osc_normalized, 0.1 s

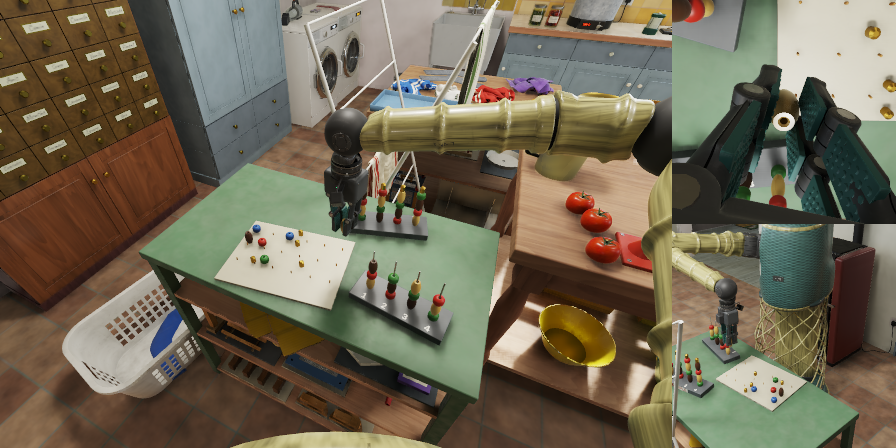R 699 -20 166, 1 0 -100, 54 84 1, 17. Base. Head 0 43. Camera 133 0 680, 74 0 -68, 0 -100 0

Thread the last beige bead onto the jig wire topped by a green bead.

[-0.078, -0.114, 0.038, 0.000, 0.000, 0.000, 0.75, 0.000, 0.000, 0.000, 0.000, 0.000]
